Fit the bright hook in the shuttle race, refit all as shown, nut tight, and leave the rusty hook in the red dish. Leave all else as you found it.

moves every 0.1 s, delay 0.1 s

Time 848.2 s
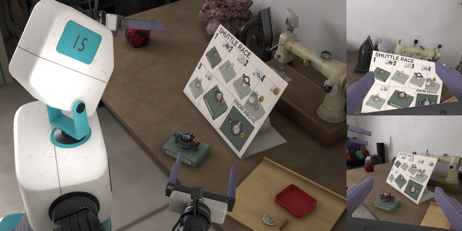C539 R524726484518509598597514481128e483779381 L490702616594523524532459415128e405758612

hold
R500497500 L500497500
R500490500e501490500 L500490500e500490500
R500482500e500482500 L500482500e500482500
R500478500e501478500 L500477500e500477501
R500477500e502478499 L500477500e500477501
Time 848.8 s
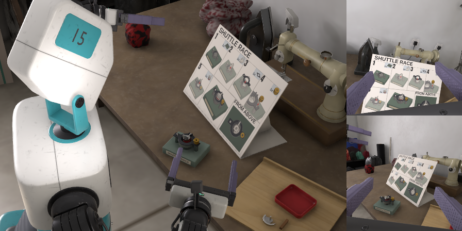C539 R523720484518509598597514481128e484774381 L489696616594523524532459415128e405753613

R500480500e500479500 L500480500e500480500
R500487500e495485501 L500487500e500487497
R500495500 L500495500
hold
hold
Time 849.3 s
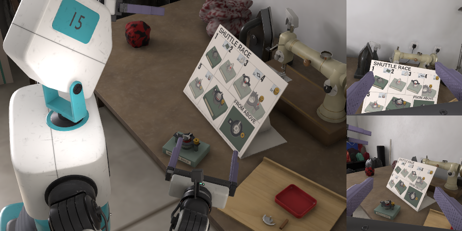C539 R523713484518509598597514481128e483765381 L489688616594523524532459415128e405744612

hold
hold
hold
Le510503500
Le519505500
Le522505500
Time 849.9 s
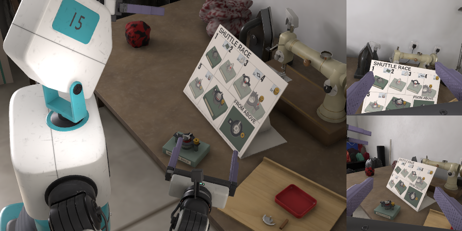C539 R524713484518509598597514481128e483765381 L489688616594523524531459415128e407745612

Le522504500
Le522503500
Le523502499
L500501499500500500460e522502498
L503505495501502502460e508502499
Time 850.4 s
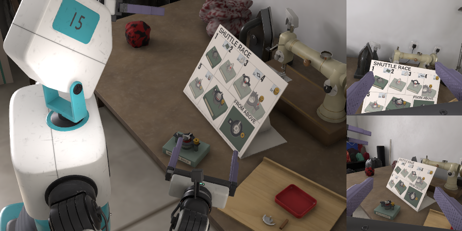C539 R524713484518509598597514481128e483765381 L489688617594523524532459415128e419747612

L506511489503505504460e492502499
L508519482504509507460e481503499
L511525477505511509460e478502499
L512529474506512510460e484501499
L512529473507513510460
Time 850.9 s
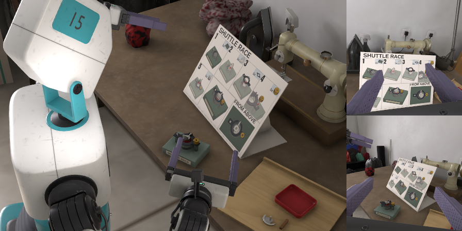C539 R523713484518509598597514481128e483765381 L494698608594533512523468408088e415748611

L512529473506514510460
L512529474506513511461
L512529474506513511500
L511529474506513510500
L511529475506513510500
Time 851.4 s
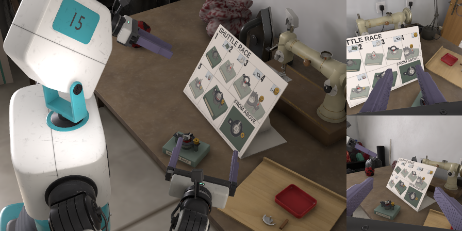C539 R524713484518509598597514481128e483766381 L501714593586551495504483402042e412747612

L511528474506513510500
L511528474506513510500
L510528475506513510500
L510528475506513510500e503475509
L510528475506513510500e511477508
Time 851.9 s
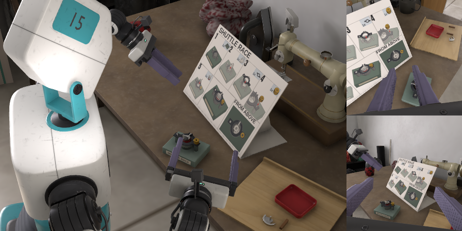C539 R524713484518509598597514481128e483766381 L507731579571568482482494402035e411738615

L510529477506512510500e519483506
L509529478506512509500e527493502
L509530479506513509500e534506497
L508530480506513509500
L505523486504509507500
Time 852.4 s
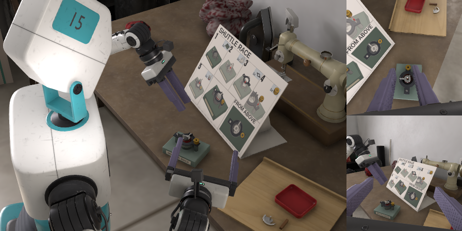C539 R524713484518509598597514481128e483765381 L512747566551583476459499409035e423732617

L502514493503505504500
L501509497502503503500
L501509497501503503500
L502508495502504502500e505494501
L502508493503505502500e498471509
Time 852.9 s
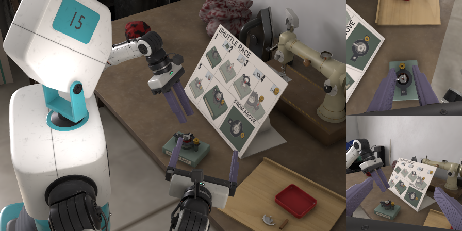C539 R524713484518509598597514481128e483765381 L513755562542588476450500413035e432736615

L501509497502503503500e490456513
L499510499501501503500e489458510
L499509499500501502500e492466506
L498508500500501502500e493469504
L498506502e495479502
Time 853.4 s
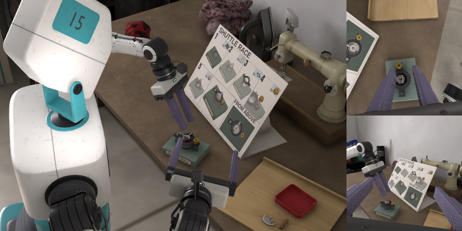C539 R524713484518509598597514481128e483766381 L513760561536590477446500416035e430718619

hold
hold
L500500500500499500500
L500500500
hold
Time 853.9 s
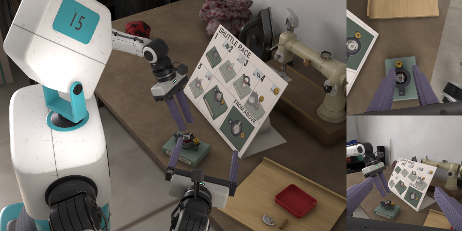C539 R524713484518509598597514481128e483766381 L513761561536591478447500415035e429713620

hold
hold
L500500500500500500487
hold
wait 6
L501500501500493500513
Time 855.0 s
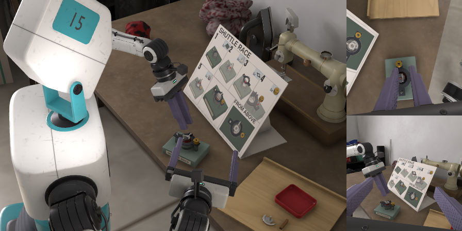C539 R524713484518509598597514481128e483766381 L513761561536591478447500415022e429713620

L501501502500485500500
L501501502500482500500
L501501502500482500500
L502502502500482500500
L501502502500482500500
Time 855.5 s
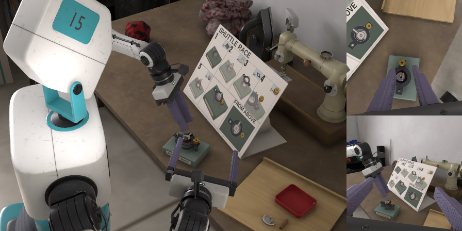C539 R524713484518509598597514481128e483766381 L513762562540591487470500405035e430713620

L501501502500482500500
L500501502500482500500
L500501502500482500500
L500501502500482500500
L500502502500482500500
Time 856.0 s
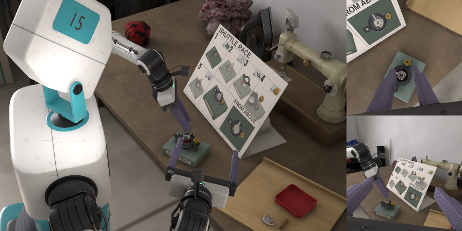C539 R524713484518509598597514481128e483766381 L514762563542591502504500400035e436713618

L500502502500482500500e517496495
L500501502500482500500
L500501502500482500500
L500502502500482500500
L500501502500482500500
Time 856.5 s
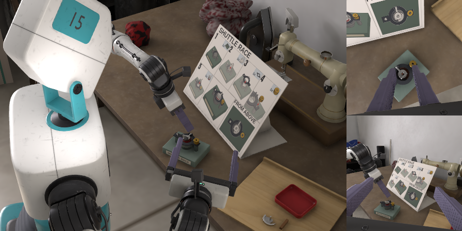C539 R524713484518509598597514481128e483765381 L514763564540591516538499408035e445712616

L499501502500482500500
L499501502501482500500
L499502502501482501500
L499502501500482501500e515493491
L498502501500482500500e514487491
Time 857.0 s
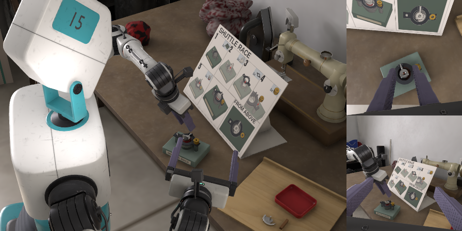C539 R524713484518509598597514481128e483765381 L514764565531590529568500426035e456712611

L498500501500484500500e511487493
L499500501500490500500
hold
hold
hold
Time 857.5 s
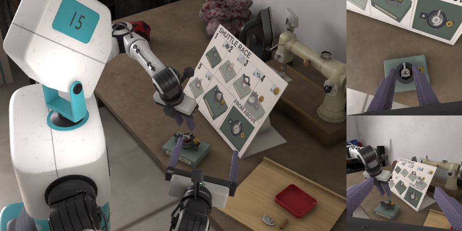C539 R524713484518509598597514481128e483765381 L513765566524591535583500444035e460708608

L500508500500500500494
L501516500
L500519500
L500519500
L500516500
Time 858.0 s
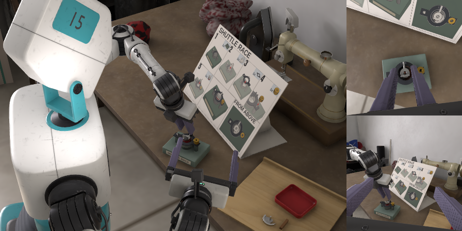C539 R524713484518509598597514481128e483765381 L513770566524591535583500444029e460710608

L500513500
L500507500
hold
hold
L500500500500500500471
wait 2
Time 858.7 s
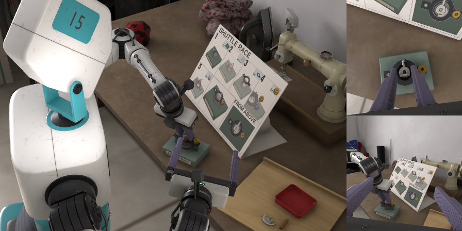C539 R524713484518509598597514481128e483765381 L513776566524591535583500444029e460713608

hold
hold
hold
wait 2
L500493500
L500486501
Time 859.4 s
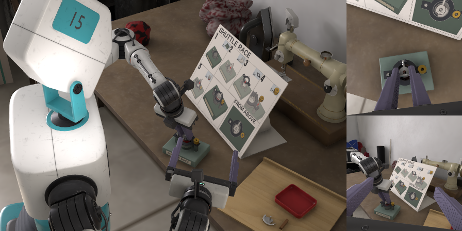C539 R524713484518509598597514481128e483765381 L513776566524591535583500444020e460713608

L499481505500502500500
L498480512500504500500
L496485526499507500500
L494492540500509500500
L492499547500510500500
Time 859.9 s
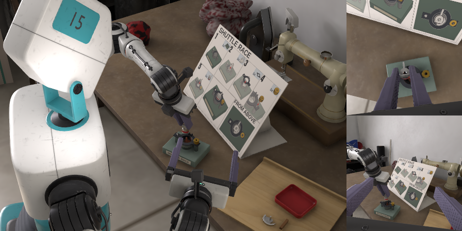C539 R524713484518509598597514481128e483765381 L512767572526591533579500439021e453709612

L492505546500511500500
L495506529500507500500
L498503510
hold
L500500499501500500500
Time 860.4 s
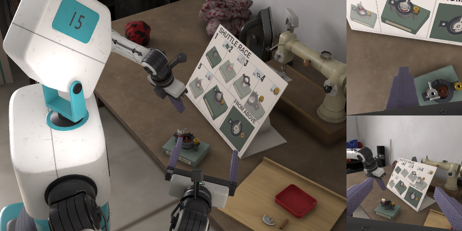C539 R524713484518509598597514481128e483765381 L509768590530591529570499428000e431711619

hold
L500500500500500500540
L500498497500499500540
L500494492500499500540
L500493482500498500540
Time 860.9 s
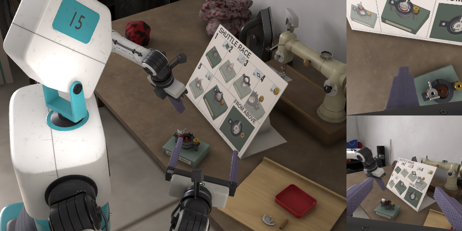C539 R524713484518509598597514481128e483765381 L509768590530591529570500429001e432711619

L499494471500496500537
L499497467500495500500
L499499468500496500500
L499502475500497500500
L499504484500498500500
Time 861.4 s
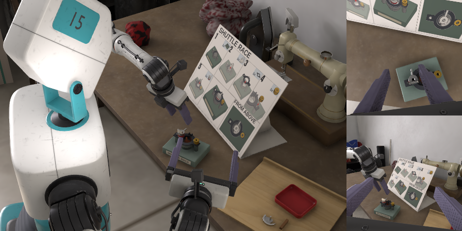C539 R524713484518509598597514481128e483765381 L508765575529590531574500433060e446710615

L500504491
hold
hold
L500501500500499500469
L500505500
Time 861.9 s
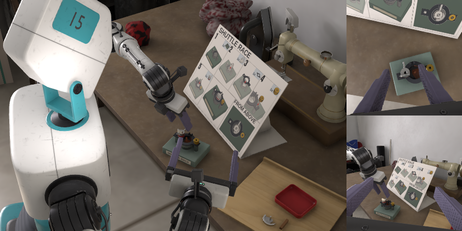C539 R524713484518509598597514481128e483765381 L508767570528590532576500434060e451710613

L500509500500498501500
L500511501
L500512500
L500511500
L500508500
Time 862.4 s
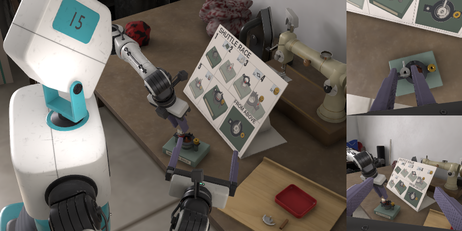C539 R524713484518509598597514481128e483765381 L508771570526591533577500436029e452713613

L500504500
hold
hold
L500500500500499500471
hold
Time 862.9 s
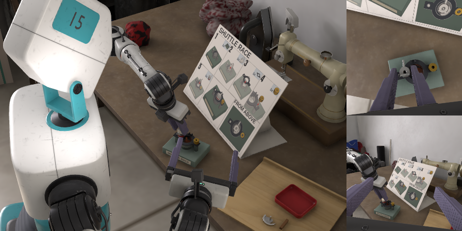C539 R524713484518509598597514481128e483765381 L508773570527591533577500436029e452714613

hold
hold
hold
hold
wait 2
L500494500
